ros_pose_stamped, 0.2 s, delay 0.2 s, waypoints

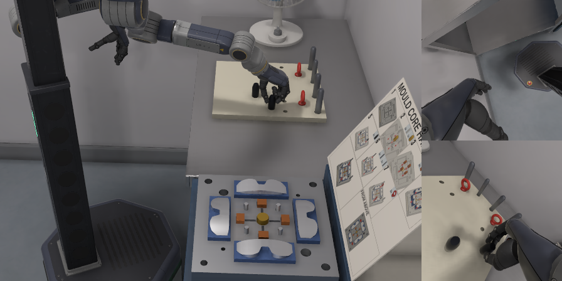R 539 -191 56, 0 0 -100, 99 -17 0, 17, tips 15 29 124, 24 61 126, 6 62 125, -9 40 63, -21 39 57. L 116 258 63, -67 14 -73, -75 -9 66, 96, tips 15 12 123, 21 -106 124, 4 -106 125, -13 -107 122, -28 -104 102. Base. Camera -243 -1524 1087, 31 72 -62, 92 -39 1
right_pose: {position: {x: 0.5386, y: -0.1906, z: 0.0556}, orientation: {x: -0.764, y: -0.646, z: 0.001, w: 0.000}}
right_gripper: {position: 0.0168}
right_thumb: {thumb_x: 0.0148, thumb_y: 0.0295, thumb_z: 0.1244}
right_index: {index_x: 0.0241, index_y: 0.0610, index_z: 0.1261}
right_middle: {middle_x: 0.0061, middle_y: 0.0616, middle_z: 0.1252}
right_ring: {ring_x: -0.0094, ring_y: 0.0403, ring_z: 0.0634}
right_little: {little_x: -0.0209, little_y: 0.0390, little_z: 0.0575}
left_pose: {position: {x: 0.1162, y: 0.2582, z: 0.0627}, orientation: {x: 0.671, y: -0.645, z: -0.309, w: 0.195}}
left_gripper: {position: 0.0960}
left_thumb: {thumb_x: 0.0151, thumb_y: 0.0120, thumb_z: 0.1231}
left_index: {index_x: 0.0211, index_y: -0.1057, index_z: 0.1242}
left_middle: {middle_x: 0.0040, middle_y: -0.1062, middle_z: 0.1253}
left_ring: {ring_x: -0.0125, ring_y: -0.1069, ring_z: 0.1215}
left_little: {little_x: -0.0281, little_y: -0.1044, little_z: 0.1022}
base: {forward: 0.0000, left: 0.0000, turn_left: 0.000}

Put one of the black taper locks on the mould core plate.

right_pose: {position: {x: 0.5309, y: -0.2091, z: 0.0856}, orientation: {x: -0.769, y: -0.640, z: 0.002, w: -0.002}}
right_gripper: {position: 0.0013}
right_thumb: {thumb_x: 0.0168, thumb_y: 0.0442, thumb_z: 0.1205}
right_index: {index_x: 0.0230, index_y: 0.0529, index_z: 0.1231}
right_middle: {middle_x: 0.0061, middle_y: 0.0556, middle_z: 0.1222}
right_ring: {ring_x: -0.0104, ring_y: 0.0403, ring_z: 0.0587}
right_little: {little_x: -0.0208, little_y: 0.0398, little_z: 0.0538}
left_pose: {position: {x: 0.1164, y: 0.2577, z: 0.0631}, orientation: {x: 0.673, y: -0.645, z: -0.302, w: 0.198}}
base: {forward: 0.0006, left: -0.0001, turn_left: 0.001}
